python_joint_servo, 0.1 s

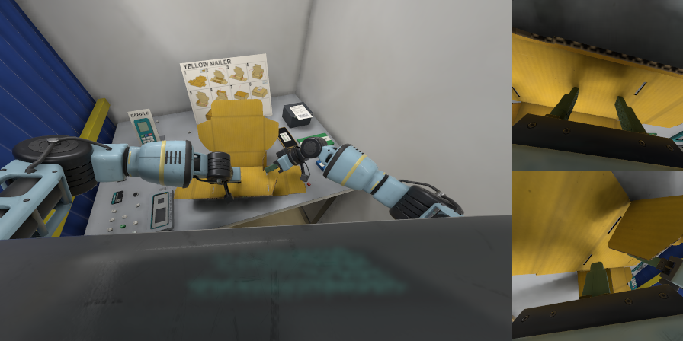R joints 53 30 -59 81 84 -54 -15, 507 -75 886, 15 68 -72, -74 56 37, 0. L joints 84 24 -109 98 -131 66 -91, 470 87 868, 39 0 -92, 0 100 0, 67. Torso joints 519. Base. Camera 81 -4 1436, 61 -3 -79, -5 -100 0
right.servo_j([0.924, 0.531, -1.037, 1.412, 1.459, -0.950, -0.255])
right.gripper.move(0.000)
left.servo_j([1.466, 0.411, -1.902, 1.704, -2.279, 1.152, -1.586])
left.gripper.move(0.067)
torso.move(0.519)
base.move(0.000, 0.000, 0.000)

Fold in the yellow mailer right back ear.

right.servo_j([0.949, 0.470, -1.043, 1.348, 1.446, -0.951, -0.258])
left.servo_j([1.455, 0.404, -1.908, 1.686, -2.281, 1.140, -1.591])
